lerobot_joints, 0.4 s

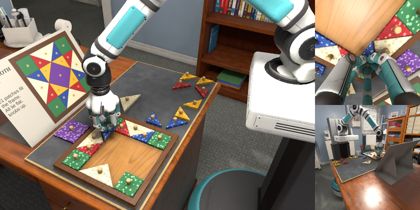R joints -19 47 93 0 41 46, 607 188 74, 0 -1 -100, 89 -45 0, 9, tips 0 -12 145, 11 -4 146, 8 10 146, -8 10 146, -11 -4 146. Torso joints 686. Base. Camera 241 770 704, 23 -74 -63, -95 -30 1
{"j1.pos": -19.0, "j2.pos": 46.5, "j3.pos": 92.7, "j4.pos": -0.4, "j5.pos": 40.8, "j6.pos": 45.8, "grip.pos": 5, "thumb_x.pos": 0.0, "thumb_y.pos": -11.6, "thumb_z.pos": 145.4, "index_x.pos": 11.5, "index_y.pos": -3.9, "index_z.pos": 145.7, "middle_x.pos": 7.9, "middle_y.pos": 9.8, "middle_z.pos": 146.5, "ring_x.pos": -7.5, "ring_y.pos": 10.2, "ring_z.pos": 146.3, "little_x.pos": -11.1, "little_y.pos": -3.7, "little_z.pos": 146.4, "t1.pos": 686.2, "forward.pos": 0.0, "left.pos": 0.0, "turn_left.pos": 0.0}

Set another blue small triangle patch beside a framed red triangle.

{"j1.pos": -18.9, "j2.pos": 46.7, "j3.pos": 92.5, "j4.pos": 0.2, "j5.pos": 40.8, "j6.pos": 46.4, "grip.pos": 0, "thumb_x.pos": 0.0, "thumb_y.pos": -0.9, "thumb_z.pos": 138.7, "index_x.pos": -3.8, "index_y.pos": 1.5, "index_z.pos": 135.5, "middle_x.pos": -4.1, "middle_y.pos": -4.1, "middle_z.pos": 135.4, "ring_x.pos": 2.9, "ring_y.pos": -4.2, "ring_z.pos": 134.8, "little_x.pos": 6.3, "little_y.pos": 2.6, "little_z.pos": 135.0, "t1.pos": 686.2, "forward.pos": 0.2, "left.pos": 0.2, "turn_left.pos": 0.0}
